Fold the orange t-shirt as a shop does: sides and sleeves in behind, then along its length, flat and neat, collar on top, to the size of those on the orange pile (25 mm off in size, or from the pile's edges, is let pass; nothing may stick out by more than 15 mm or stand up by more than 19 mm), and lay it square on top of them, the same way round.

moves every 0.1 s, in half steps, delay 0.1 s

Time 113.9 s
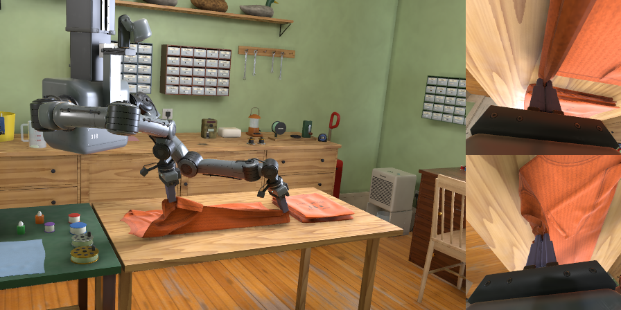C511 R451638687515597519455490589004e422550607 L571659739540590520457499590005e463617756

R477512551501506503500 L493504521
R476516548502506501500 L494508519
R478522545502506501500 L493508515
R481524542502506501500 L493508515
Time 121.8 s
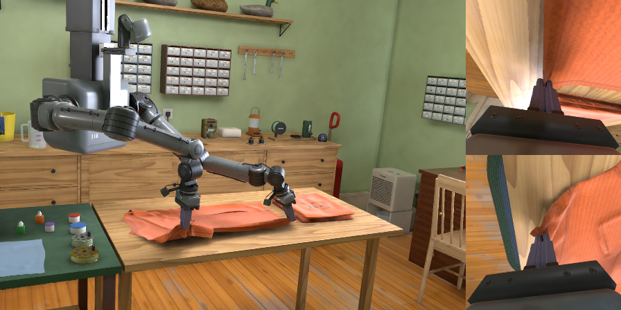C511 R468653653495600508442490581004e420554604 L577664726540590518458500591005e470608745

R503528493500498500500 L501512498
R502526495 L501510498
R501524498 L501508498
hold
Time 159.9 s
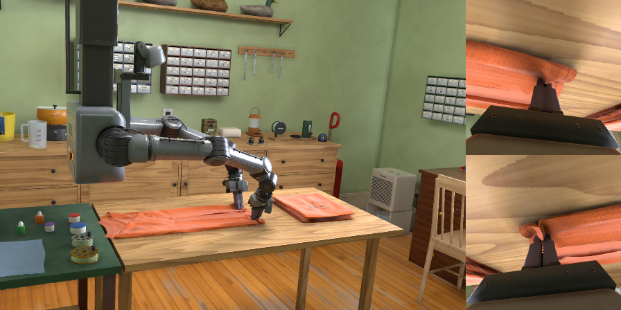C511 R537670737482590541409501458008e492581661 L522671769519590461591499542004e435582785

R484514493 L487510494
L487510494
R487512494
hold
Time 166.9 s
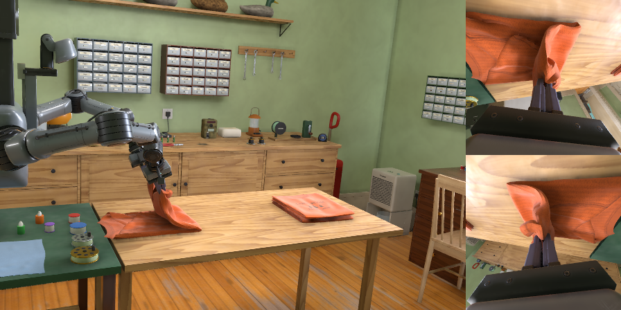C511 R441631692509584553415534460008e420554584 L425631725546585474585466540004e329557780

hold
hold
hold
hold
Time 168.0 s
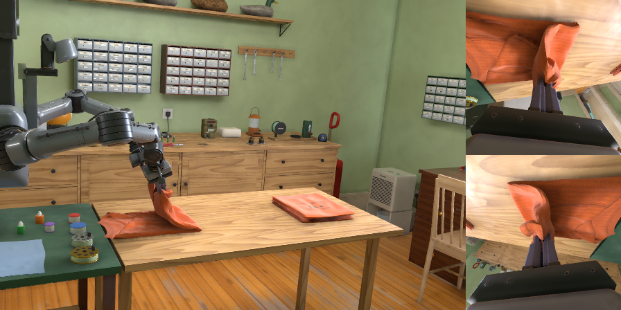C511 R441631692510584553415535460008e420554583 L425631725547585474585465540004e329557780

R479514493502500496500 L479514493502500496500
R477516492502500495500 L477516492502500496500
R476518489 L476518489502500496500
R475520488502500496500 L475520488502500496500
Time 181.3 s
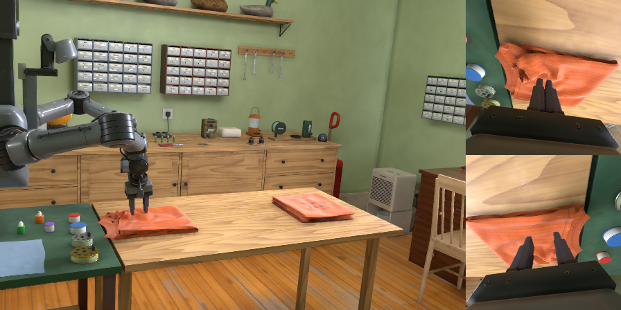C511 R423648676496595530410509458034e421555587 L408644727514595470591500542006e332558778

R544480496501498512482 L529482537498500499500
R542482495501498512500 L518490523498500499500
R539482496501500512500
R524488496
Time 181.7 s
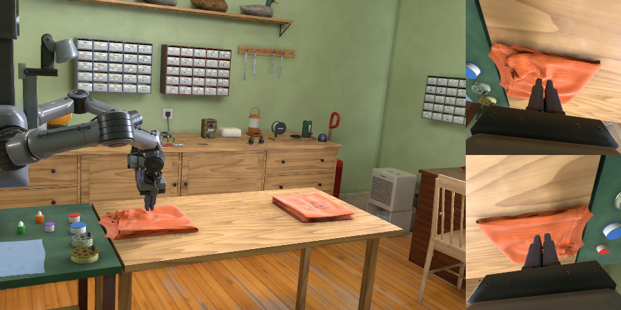C511 R433644675487594531409502458008e420555585 L413641734514594469590500543009e333557778

hold
R500500500500500500500
hold
L503502499500502500500
L518512489504510502500
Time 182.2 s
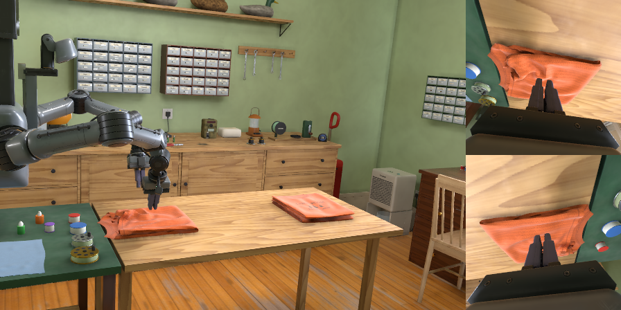C511 R435643675485594531409500458008e420555585 L413641734515594469590500543009e333557778

L534526478506518505500
R501500498 L543532473508520506500
L543530473508520506500
L539530476508520506500
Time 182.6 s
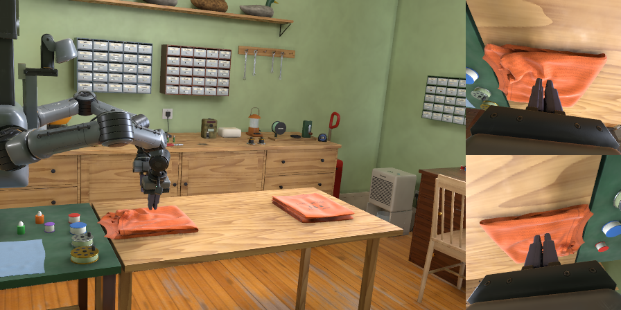C511 R435643675485594531409500458008e420555585 L419646730508595471595502532009e343558770

L541532477509522504500e560504431
L542532475509522504500e559508423
L542530475506520505500e557516418
R500500500 L542530475506520505500
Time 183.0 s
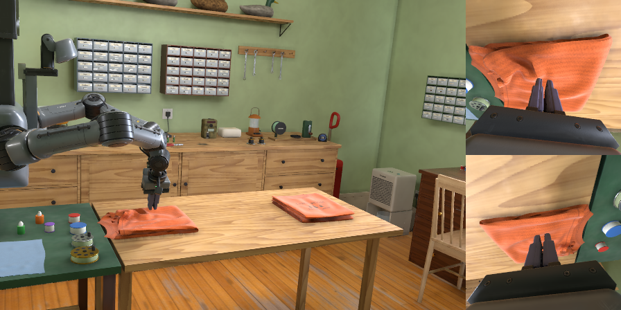C511 R434643675485594531409500458008e420555585 L428652725500597477599504516009e357560754

L539532478509518504500
L524536487505512502500
L507540494
L499540502
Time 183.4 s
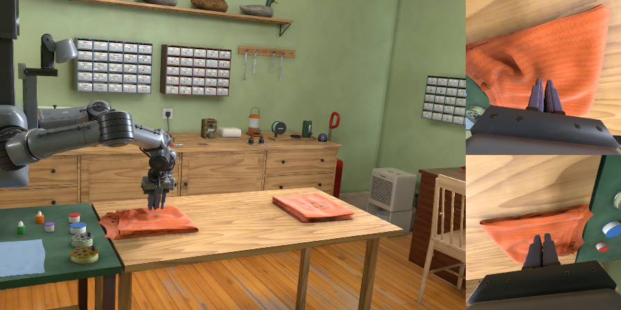C511 R435643675486594531409500458008e420555585 L436660720493598481600507504009e367566737

L498538504
L500528500
L501516498
L502508501
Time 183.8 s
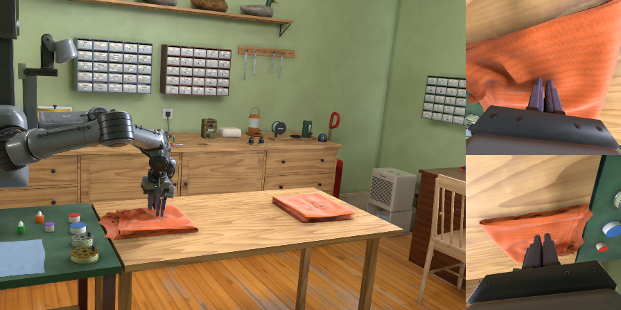C511 R434643675485594531409500458008e420555585 L436668720493598481600507503009e368571737

L499508502500500500510
L494504499
L490500498500500500520
L489500500
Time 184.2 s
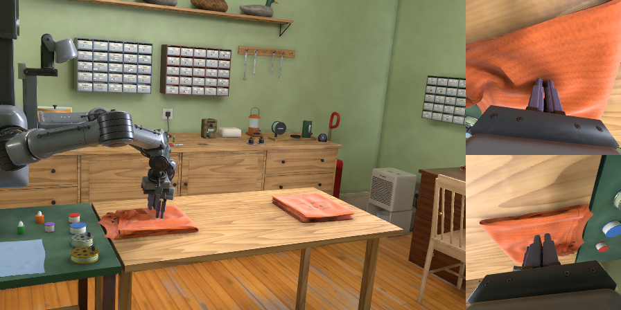C511 R434643675485594531409500458008e420555585 L435669720493598482600507503009e368572737

L488500501500500500530
L487500501
L489500500500500500517
L489500500
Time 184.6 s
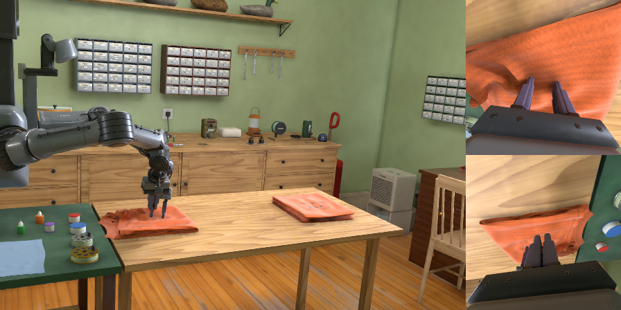C511 R434643675485594531409500458008e420555585 L433669720494598482600507503039e366571740

L487498499500500500510
L487500499
L489500500500500500510
L489500500
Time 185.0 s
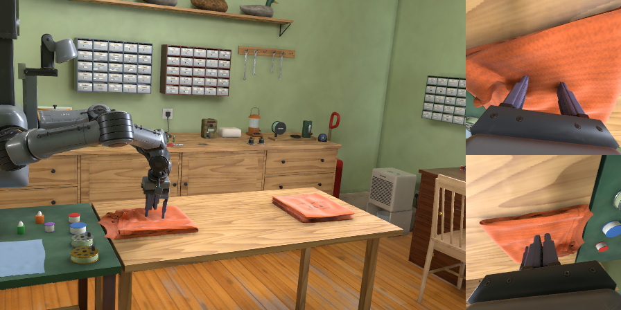C511 R434643675485594531409500458008e420555585 L430669720494598482600507503060e365569743

L487500499500500500511
L487500501
L487500501500500500510
L489500500
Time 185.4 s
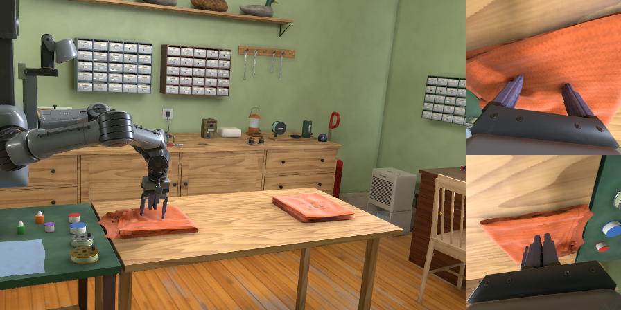C511 R434643675485594531409500458008e420555585 L428669720494598482600507503081e364568746

L489498500
L491496500500500491500
L494494499501500483500
L495492502500500480500
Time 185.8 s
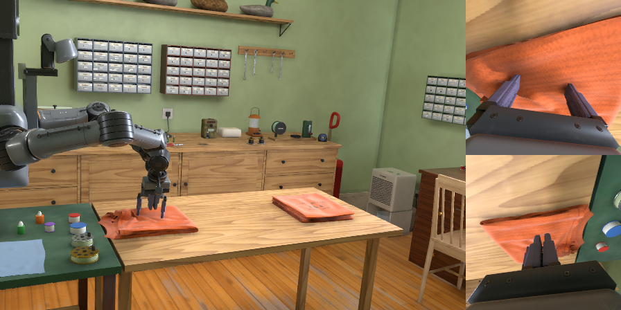C511 R435643675485594531409500458008e420555585 L426668720497598482600504503090e361567751

L498492499501500478500
L498492499501500478500e468488541
L494492499500500480500e471488535
L483494499499500488500
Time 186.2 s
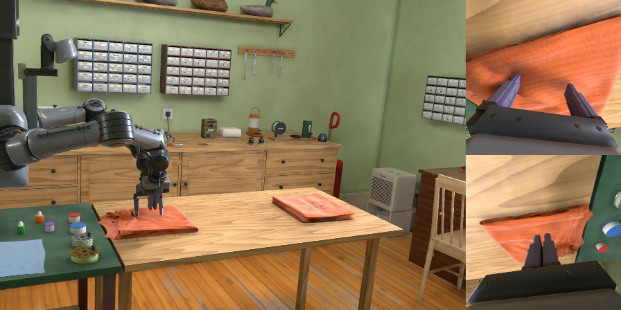C511 R434643675485594531409500458008e420555585 L425666720513598483599488503090e354565760

L474498499500500496500
L472500498
L470500498
L470502499
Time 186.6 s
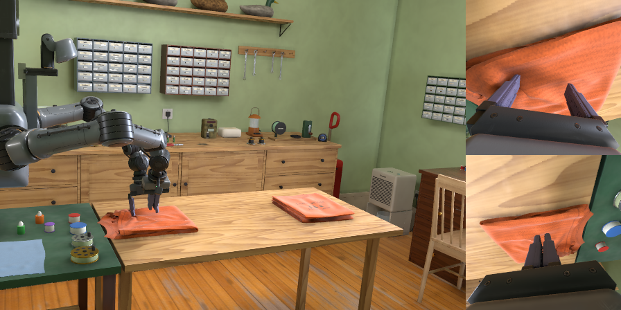C511 R434643675485594531409500458008e420555585 L420666720518597483598482503090e350564765

L470502499
L470500499
L470500499
L470502499
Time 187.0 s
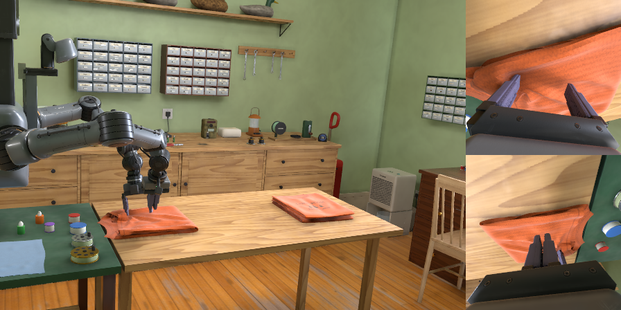C511 R434643675485594531409500458008e420555585 L413666719519597483598482503090e346563769

L470500499
L470500499e487494509
L470500499e487494509
L470500499e487496509
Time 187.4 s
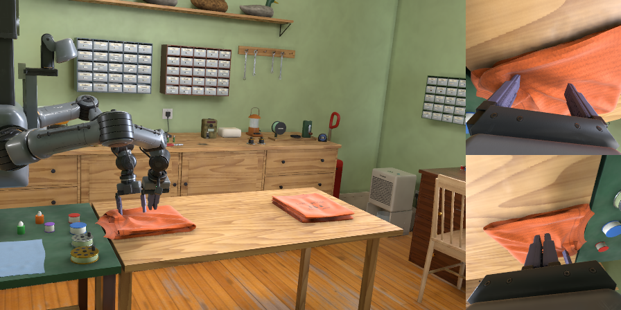C511 R434643675485594531409500458008e420555585 L407666719518597483598482503090e343563772

L470502498
L470502499
L470498499
L480484500
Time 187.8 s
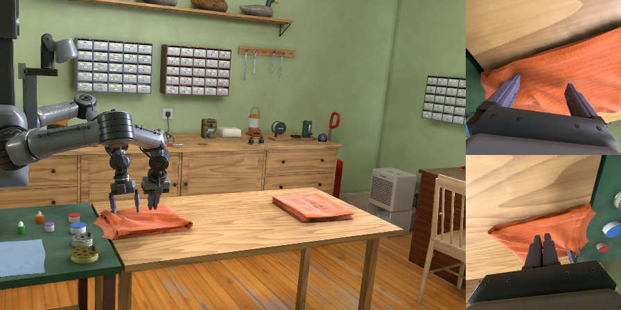C511 R434643675485594531409500458008e420555585 L400666719519597483598482503090e339562775

L496470500
L502464501
L501462498
L500462500
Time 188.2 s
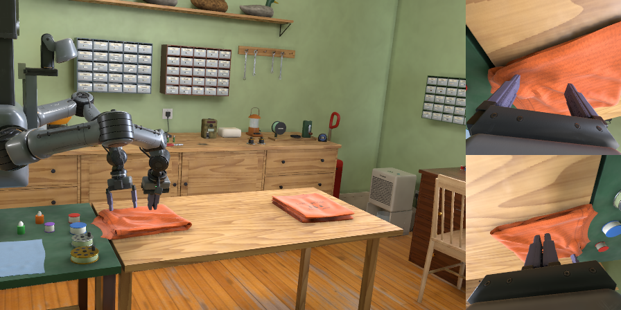C511 R434643675485594531409500458008e420555585 L398660719518597483598482503091e336559776

L501466503499498502486e488476501
L506470511497492503500e488482501
L511476520493488506472e485492509
L513480525490484507500e484498510
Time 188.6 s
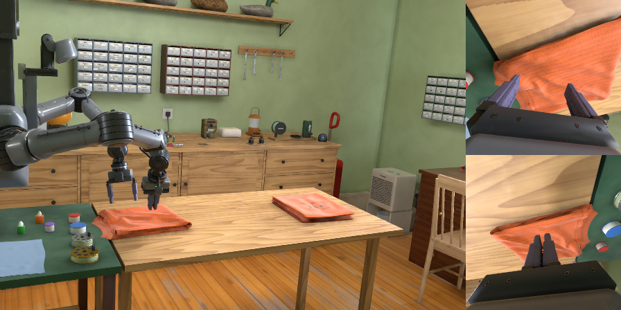C511 R434643675485594531409500458008e420555585 L398653720518597482598483506088e334555776

L512482527490484507476
L512482527491484505500
L513482525491484505486
L513482525490484507500
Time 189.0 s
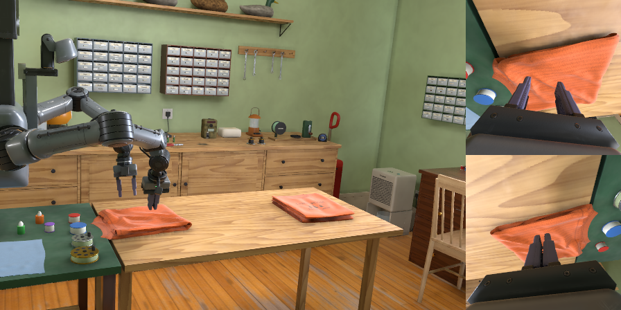C511 R434643675485594531409500458008e420555585 L401648726516596477597488519050e330555778

L513480525490484507486
L513480525491484505500
L513480525493484506487
L513482525492484507500
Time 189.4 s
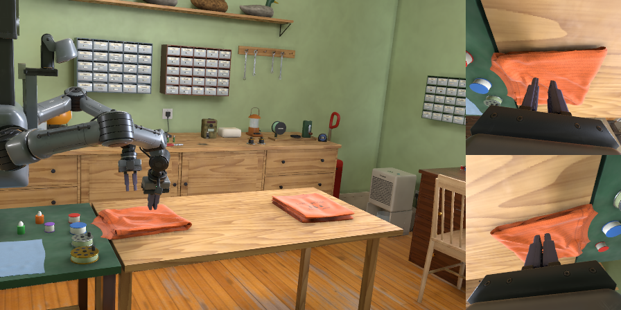C511 R434643675485594531409500458008e420555585 L404644732515595472595494532022e328555780

L513482524491484505500
L508490517
L500498504499498502500
L500500500
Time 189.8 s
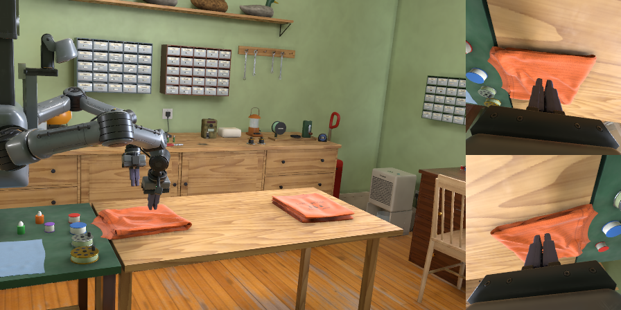C511 R434643675485594531409500458008e420555585 L406640736515594469591500542008e327555781

hold
hold
R497504503500506500500 L503504499501506498500
R494506504500512500500 L505508498502512496500
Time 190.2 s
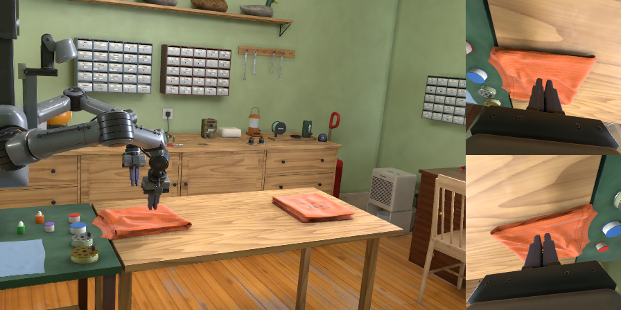C511 R434643675485594531409500458008e420555585 L406640736514594469591500542008e327555781

R494508504500516500500 L507510499502516495500
R494508504500518500500 L507510499503518493500
R492508503498518499500 L507510499503520493500
R491510505498520499500 L509510500503520493500e510494492
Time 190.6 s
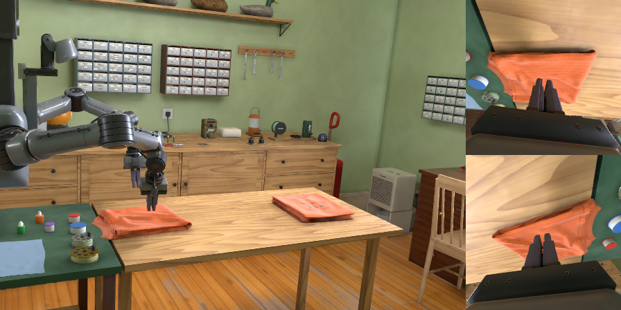C511 R433645676489594533405500469008e420556584 L408642736514594469595496531008e328555780

R490512507500522500500 L511510500503522493500
R491512505500524500500 L512512499503524493500
R489510504499526497500e501502503 L510514498503524493500
R489512506499526497500e501500503 L510514498504526491500
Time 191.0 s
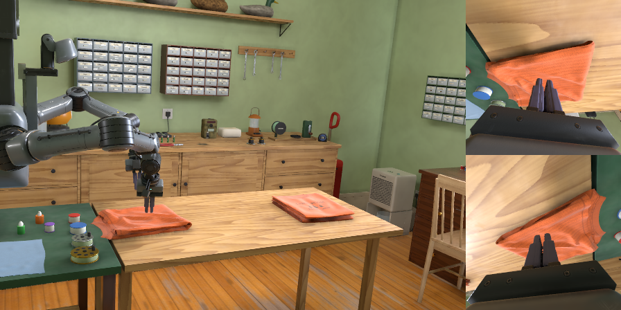C511 R431647677495594533401500485008e421558584 L410645736514594469599490514008e331555778

R489512506500526500500e501504507 L512514499504526491500
R489514506500526500500 L513514499504528491500
R489512506498528499500 L513514499504528491500
R489514506498528499500 L512516499504528491500
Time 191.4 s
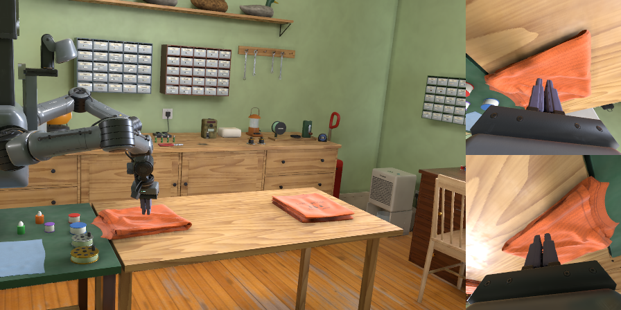C511 R429650678503594533400501506008e421559585 L412648736514594469598483493008e334555776

R486514507501528498500 L512516499505528489500
R486514507501530498500 L513514499507530490500
R487514505498530499500 L513514499506530492500
R489514506498528499500 L514516498504528491500
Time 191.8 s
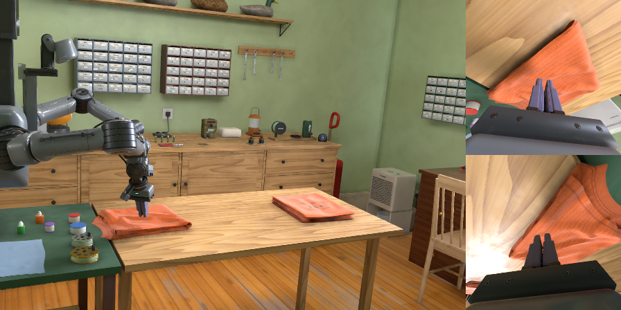C511 R426653680511594531404502528008e422561589 L415651736514594470593477471008e337556774

R489512506500528500500 L513516499505528489500e511512496
R487514505498528499500 L512516499504530491500e511514496
R487514505498528499500 L512516499504528491500
R489512506500528500500e500500535 L513514499504528491500
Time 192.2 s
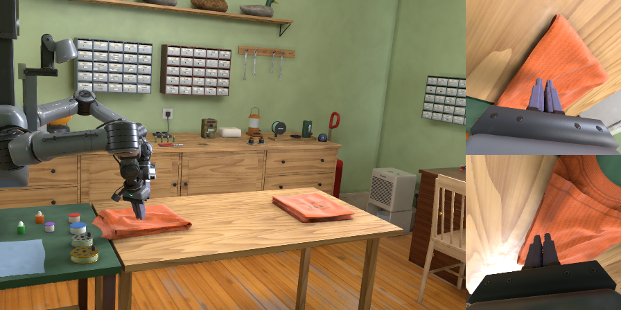C511 R423656681518595527412503548008e423563595 L418655735513594470582472450008e341558772

R489512504501528498500 L512514499504528491500e512508492
R489512504499526497500 L512514499504526491500e511518496
R488512503498524499500 L510514498504524491500e508514497
R489512504498524499500 L511512500504522491500
